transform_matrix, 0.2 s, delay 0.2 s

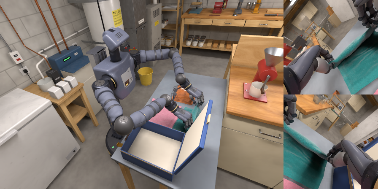R 603 -115 85, 23 -1 -97, 97 -6 23, 0, tips 16 41 123, 21 57 126, 3 56 125, -12 50 122, -27 52 110. L 630 79 89, 29 -1 -96, -90 34 -28, 3, tips 16 -40 123, 21 -58 125, 4 -58 124, -12 -53 122, -28 -55 110. Base. Camera 659 -750 854, -38 66 -64, 90 43 -9
right matrix: 0.056 0.973 0.226 0.603 0.998 -0.056 -0.007 -0.115 0.006 0.226 -0.974 0.085; gripper: 0.000; thumb: 0.016 0.041 0.123; index: 0.021 0.057 0.126; middle: 0.003 0.056 0.125; ring: -0.012 0.050 0.122; little: -0.027 0.052 0.110
left matrix: -0.324 -0.899 0.293 0.630 -0.942 0.337 -0.009 0.079 -0.090 -0.279 -0.956 0.089; gripper: 0.003; thumb: 0.016 -0.040 0.123; index: 0.021 -0.058 0.125; middle: 0.004 -0.058 0.124; ring: -0.012 -0.053 0.122; little: -0.028 -0.055 0.110
base: 0.000 0.000 0.000

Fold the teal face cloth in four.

right matrix: 0.041 0.964 0.262 0.581 0.999 -0.041 -0.007 -0.112 0.004 0.263 -0.965 0.076; thumb: 0.016 0.049 0.121; index: 0.020 0.049 0.123; middle: 0.004 0.054 0.124
left matrix: -0.312 -0.885 0.345 0.606 -0.944 0.330 -0.008 0.081 -0.107 -0.328 -0.939 0.079; gripper: 0.000; thumb: 0.016 -0.045 0.120; index: 0.021 -0.052 0.123; middle: 0.004 -0.057 0.124; ring: -0.012 -0.054 0.122
